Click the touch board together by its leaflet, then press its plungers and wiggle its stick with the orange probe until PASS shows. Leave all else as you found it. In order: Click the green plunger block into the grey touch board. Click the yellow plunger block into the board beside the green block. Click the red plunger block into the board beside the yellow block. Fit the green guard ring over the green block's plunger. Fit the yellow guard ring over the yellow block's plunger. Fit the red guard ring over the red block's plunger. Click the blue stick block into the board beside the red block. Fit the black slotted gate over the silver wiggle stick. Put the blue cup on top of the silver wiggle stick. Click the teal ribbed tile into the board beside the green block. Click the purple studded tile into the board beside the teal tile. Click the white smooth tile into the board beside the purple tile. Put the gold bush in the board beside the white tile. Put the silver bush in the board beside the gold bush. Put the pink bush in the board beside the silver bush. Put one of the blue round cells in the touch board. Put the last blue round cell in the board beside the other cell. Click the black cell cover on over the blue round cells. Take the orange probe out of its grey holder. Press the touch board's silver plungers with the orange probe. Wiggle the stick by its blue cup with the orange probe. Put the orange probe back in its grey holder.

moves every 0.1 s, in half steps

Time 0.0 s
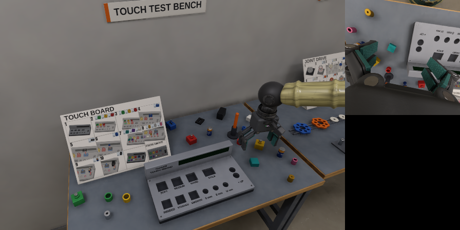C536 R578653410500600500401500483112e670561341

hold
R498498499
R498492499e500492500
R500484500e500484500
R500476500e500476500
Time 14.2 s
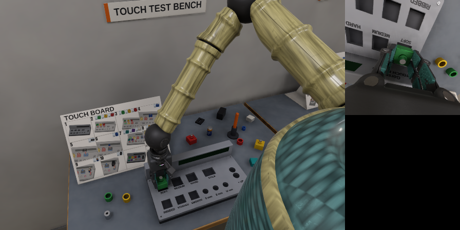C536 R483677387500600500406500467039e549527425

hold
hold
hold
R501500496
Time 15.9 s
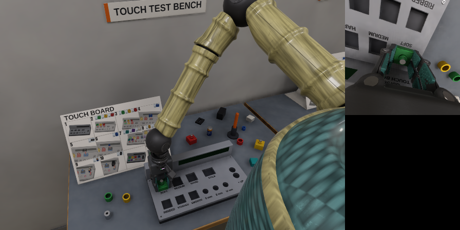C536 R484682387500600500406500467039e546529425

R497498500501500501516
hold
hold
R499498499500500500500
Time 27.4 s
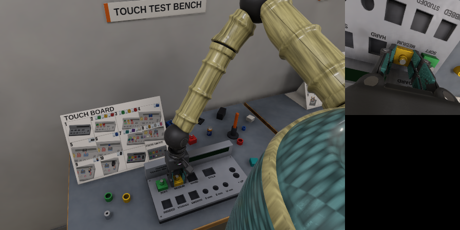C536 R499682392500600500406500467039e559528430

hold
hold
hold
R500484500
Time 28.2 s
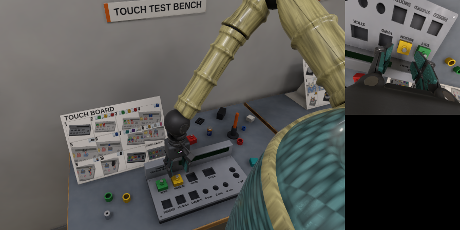C536 R499665395500600500406500466055e568518429

R520432567500494500500e593468507
R524456588499494499500e592492517
R529478601499494499500e587510521
R531498604500494500500e573522521
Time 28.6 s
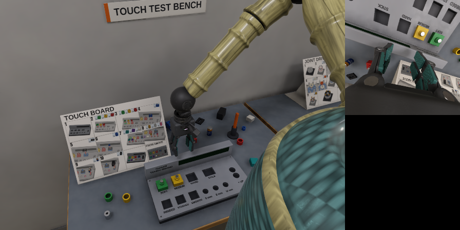C536 R505657414500600499408499462055e588516431

R531510604501494499500e562530521
R530518602501494499500e554534520
R529524601500494500500e546536519
R529528601500494500500e539538517
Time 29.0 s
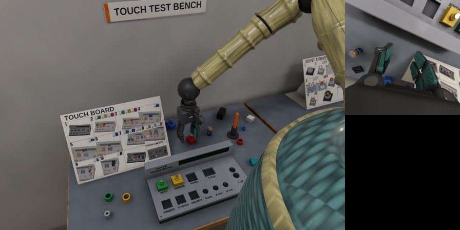C536 R511661436500600499410499457055e600523436

R530534599501494499500e535542519
R527538591503496500500e525544517
R522540579503496500500e518540516
R516540560
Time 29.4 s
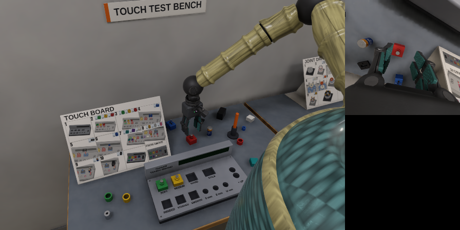C536 R517669453500600500411500454055e607533440

R509536535
R504526516
R500514503
hold
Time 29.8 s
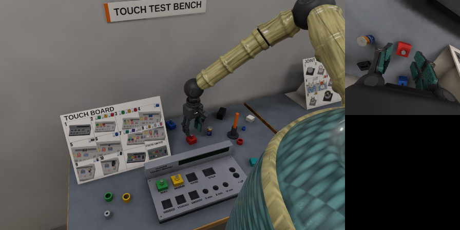C536 R518675458500600500411500454055e606537441

hold
R500500500
hold
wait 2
R499516496
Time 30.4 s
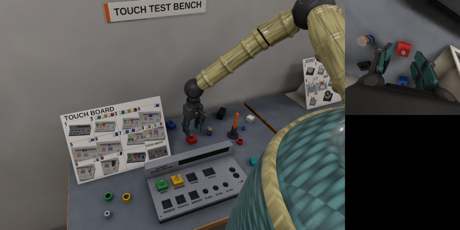C536 R518675458500600500411500454055e606537441

R497534494500498500500
R497544494e487530510
R497544497
R501538499
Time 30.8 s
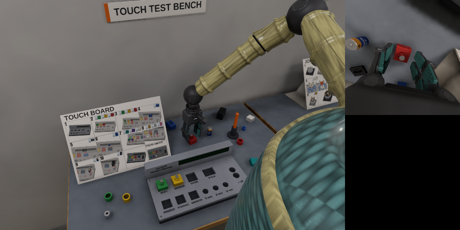C536 R518683457500600500412500453055e602542443

R500526500
R499512499
R499502499
hold
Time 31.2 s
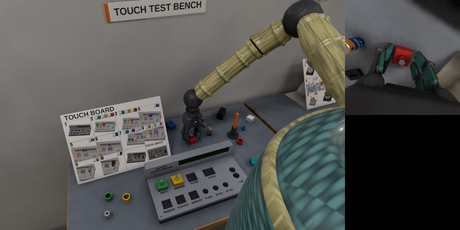C536 R518687457500600500412500453055e601544444

hold
R500500500500500500460
R500500500500500500460
R500500500500500500460
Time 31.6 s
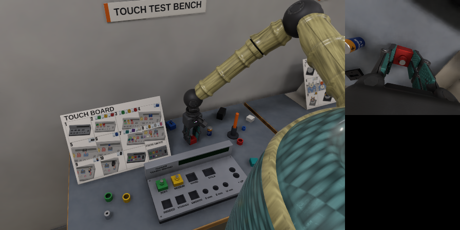C536 R518687457500600500412500453039e601544444

R499500499500500500490
R500484497500500500490
R500456497500500500490
R499430487e524460488
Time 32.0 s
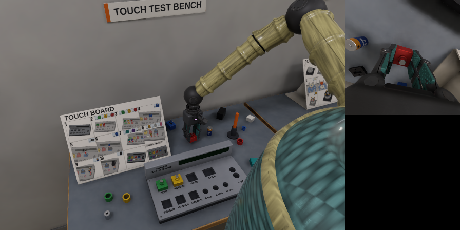C536 R518681457500600500412500453039e602541443

R499416467500502500500e528450483
R496416448500504500500e523438478
R494422433499506499500e510440476
R492434421499506499500e505444476
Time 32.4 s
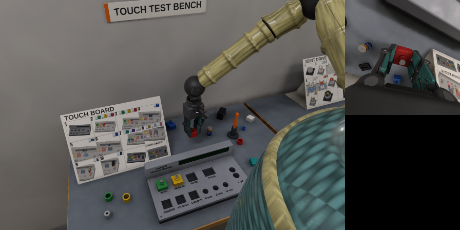C536 R517664445499600501410500456039e607528438

R494442414499506499500e499446476
R494452408499506499500e492450477
R493458404499506499500e483454477
R491470399499506499500e476458479
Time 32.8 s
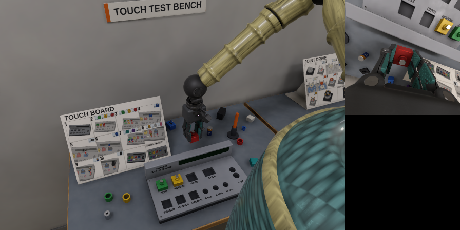C536 R516654425500600501408500461039e605517433

R491484397499506501500e466464480
R491502399499506501500e455474485
R494520411e445488492
R494542428499504499500e436506501
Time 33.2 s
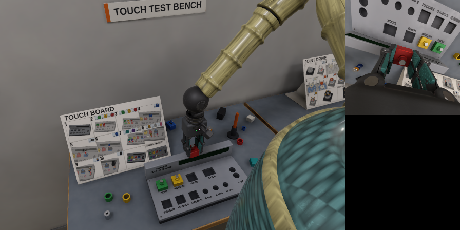C536 R514655405500600501407500464039e595511429

R495562443e431524506
R496574459499504501500e433538512
R497578475e440548516
R499568487500502500500e455546516
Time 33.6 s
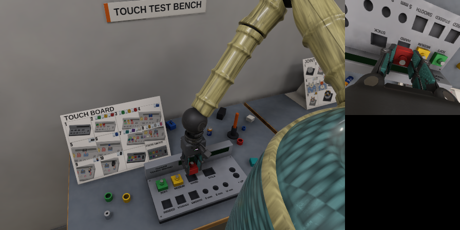C536 R514671397500600500406500466039e581518432

R500552494e467538512
R499532499e483524508
R500514500
R500504500
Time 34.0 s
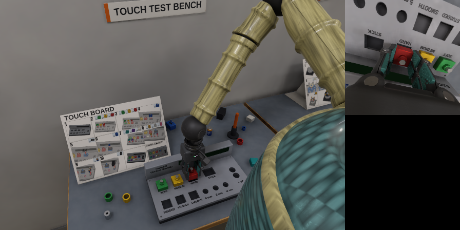C536 R514677397500600500406500467039e576524434

hold
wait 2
R503502497
R504506496500502500500
R503512497
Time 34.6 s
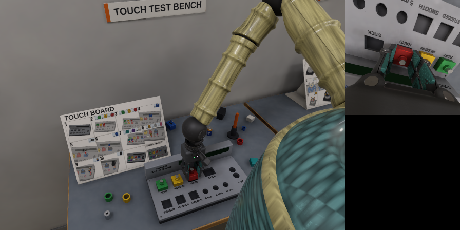C536 R514678397500600500406500467039e576524434

R500516500
R500516500
R499516499
R499514499
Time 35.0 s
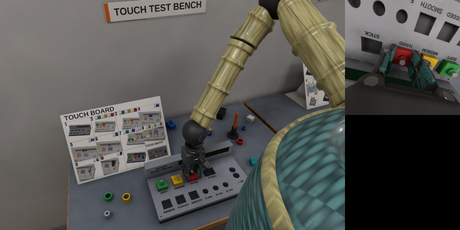C536 R514682397500600500405500467039e574527434

R500510500
R500508500
hold
hold
R499502499
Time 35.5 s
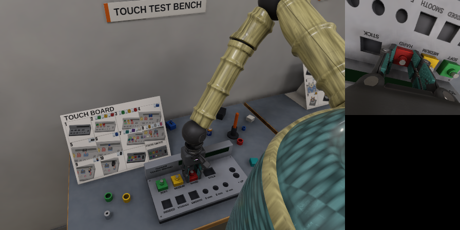C536 R514682397500600500405500467039e574527435

R499498499
R499496499
hold
hold
R499496499500500500511
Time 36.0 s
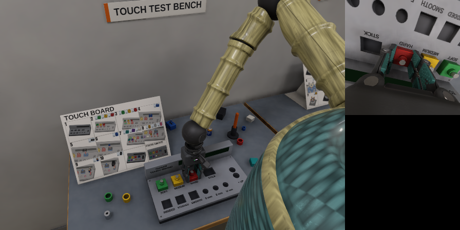C536 R514682397500600500405500467039e574527434

hold
hold
hold
R500486500
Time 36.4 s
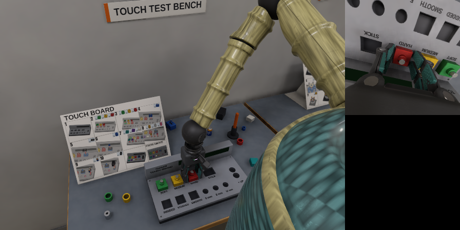C536 R514681397500600500405500467050e574527434

R500458500e523470492
R486440489e517458486
R461438468e486460477
R431452455e452472474
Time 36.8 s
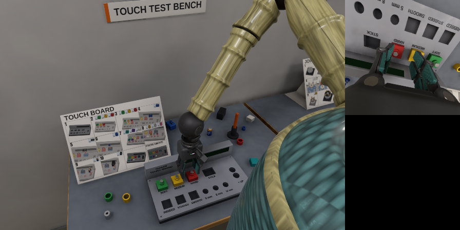C536 R509669392500600500405500467050e575519431

R414474449e430492477
R404488451e417508478
R403498455e415516479
R400502461e418524479
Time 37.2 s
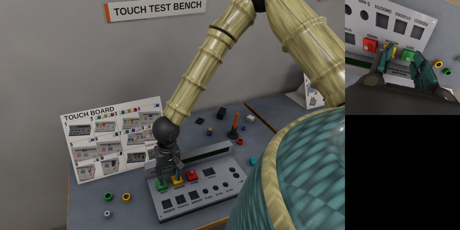C536 R488667383501600500405501467050e558519426

R396506465e421528479
R396510471e424532479
R396512476e428536481
R396514485e434540481
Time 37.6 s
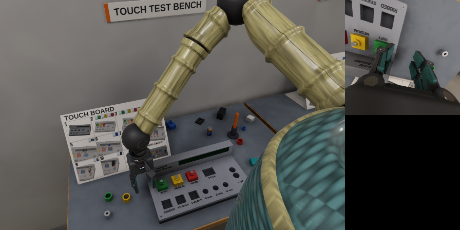C536 R465669377501600500405501467050e541527421

R394516489e435544479
R394518495e439548481
R395520502500500503500e444550482
R404524507e446554482
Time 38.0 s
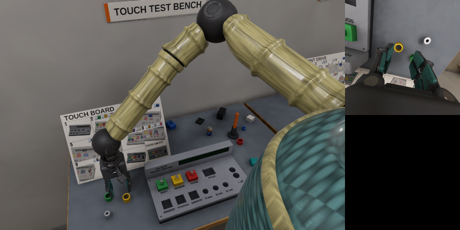C536 R442673376501600500406501467050e527538417

R416528512
R439528512
R462528509
R482522507
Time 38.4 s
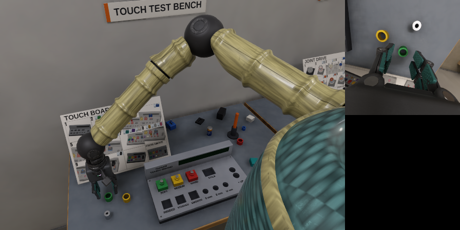C536 R430679378500600500405500467050e518547413

R494514503
hold
R501502501
hold
hold
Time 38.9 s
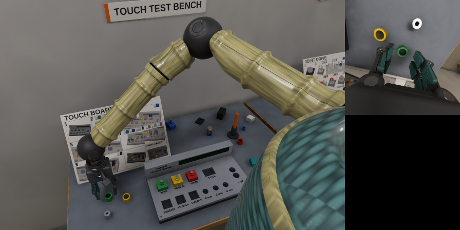C536 R430681378500600500406500467050e518548413

hold
hold
R500520497500500500495e497518503
R501538496e493528501
R501542496e490528498
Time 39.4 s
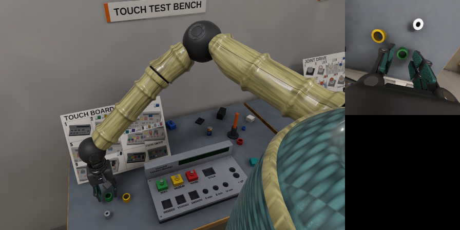C536 R430685378500600500406500467045e517552413

R499532499
R500516500
R500504500
hold
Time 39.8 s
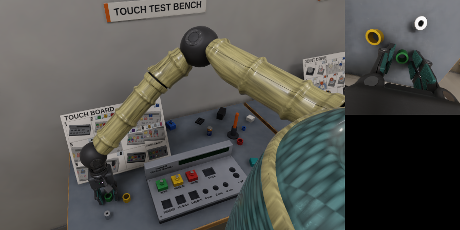C536 R430689378500600500406500467045e515554413

R501500499
R501500499500500500460
R500500500500500500460
R500500500500500500460
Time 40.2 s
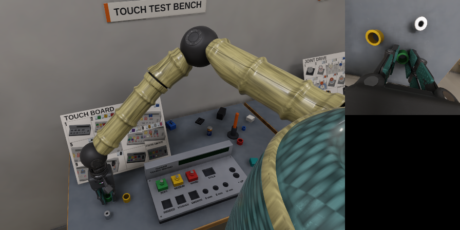C536 R430689378500600500406500467027e515554413

R500500500500500500473
R501494499
R506474497
R516452493
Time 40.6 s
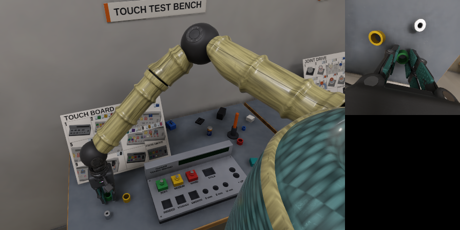C536 R431686377500600500406500467026e516552413

R540444483e530448510
R565448472e538442513
R584454474e542438512
R591460484e551436515
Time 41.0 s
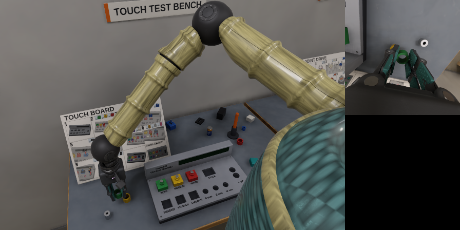C536 R446675373499600501406499467026e524539415

R593466495e558444519
R595468505e563448522
R596472518e569454525
R593476529e573460526
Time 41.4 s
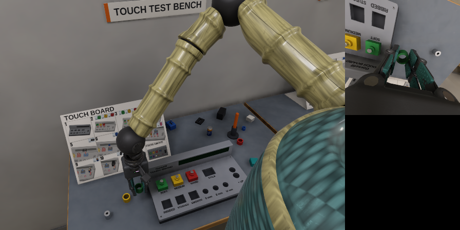C536 R466668375499600500405499467026e537527419

R587482541e577470528
R577488545e573478526
R562500543e556490523
R542508534501498499500e538498519
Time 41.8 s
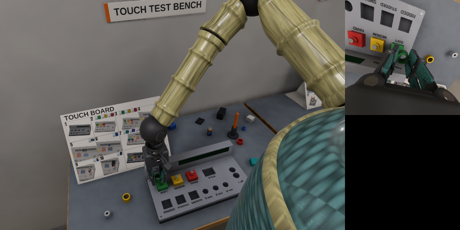C536 R481666384499600500406499467026e552522424

R522520523
R508524511
R503516503
R500508500
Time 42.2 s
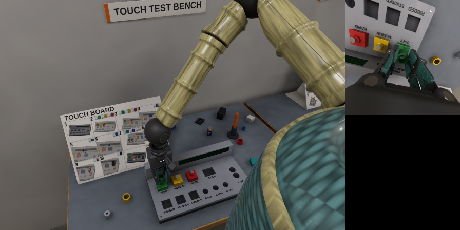C536 R484670386500600500406500467026e553524426

hold
hold
hold
R500504500
R501510501
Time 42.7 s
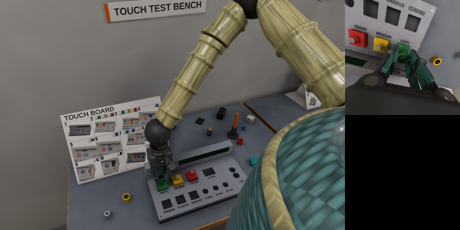C536 R484671386500600500406500467026e553524426

R501516501
R500518500
R500520500
R500520500
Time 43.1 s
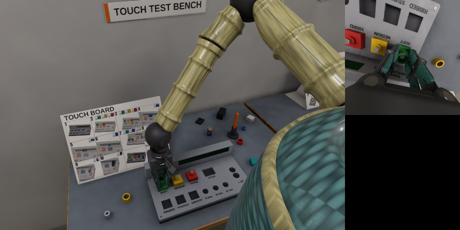C536 R484675386500600500406500467026e551526426

R500516500e497516506
R500512500e500514506
Re500504503
hold
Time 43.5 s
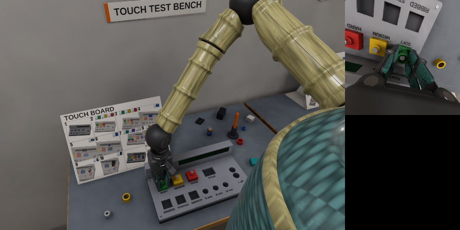C536 R484677386500600500406500467026e551528427

hold
hold
R500504500500500500519
hold
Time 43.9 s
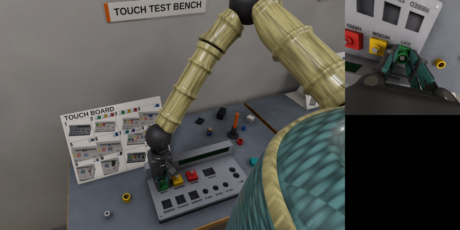C536 R484677386500600500406500467036e551528427

hold
hold
R499482499
R494452497
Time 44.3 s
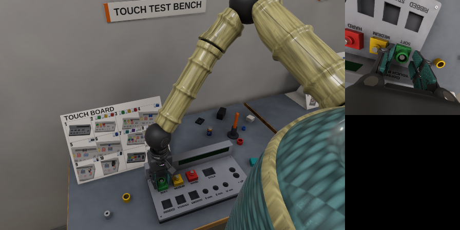C536 R483675386500600500406500467045e551528427

R479434493e517464489
R453438487e503474489
R431458484e473494484
R413480479e448510481
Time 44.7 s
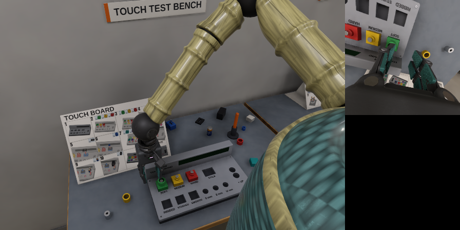C536 R472663383500600500406500467045e550522424

R407506476e432530479
R406530475e421550479
R417552478
R432562482
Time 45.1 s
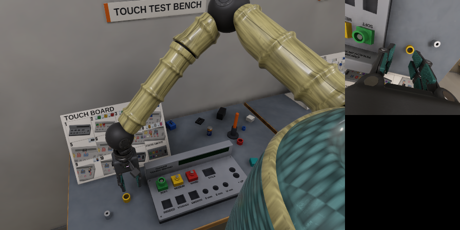C536 R453671379501600500406501467045e534531419

R455560488
R476550493e469542494
R492534497e489528503
R499516501e496512501
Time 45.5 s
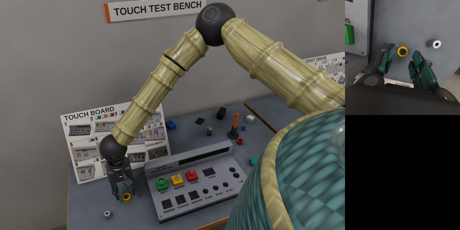C536 R448680378500600500406500467045e526540417

R500506500e497502500
Re499500499
hold
hold
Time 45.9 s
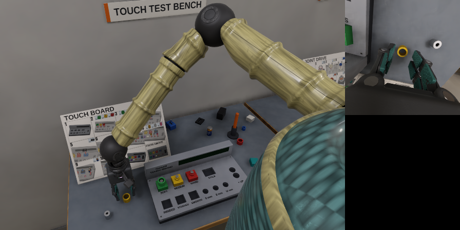C536 R448681377500600500406500466045e526541417

hold
hold
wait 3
R501502499
hold
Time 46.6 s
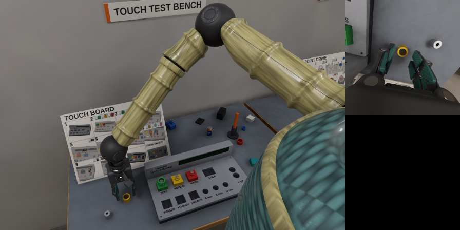C536 R448681377500600500406500466045e526541417

R500500500
hold
hold
R501520496
R501538493
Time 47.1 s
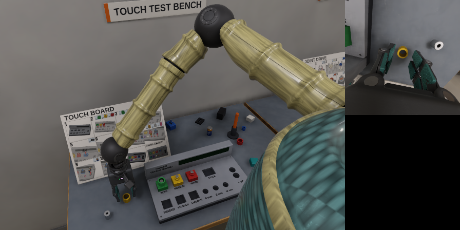C536 R449684377500600500406500466045e525541417

R500542494
R500532500
R500518500e500514506
Re503510506
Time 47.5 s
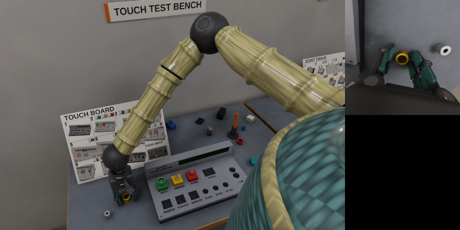C536 R449690376500600500406500466045e523546417

hold
hold
R501498499500502500460
R501498499500502500460
